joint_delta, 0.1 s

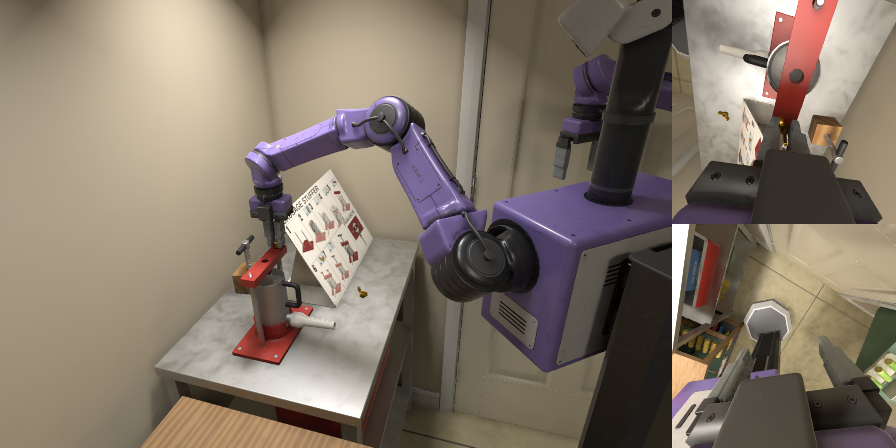R joints 155 66 68 129 1 -130 111, 300 -221 378, 0 0 -100, 0 -100 0, 94. L joints 134 0 -41 77 54 -80 124, 537 474 236, 0 0 -100, 58 81 0, 16. Torso joints 786. Base. Camera -394 618 722, 86 -28 -43, -34 -94 -6

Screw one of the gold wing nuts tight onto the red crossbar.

L505507509499486504433485 B500500500
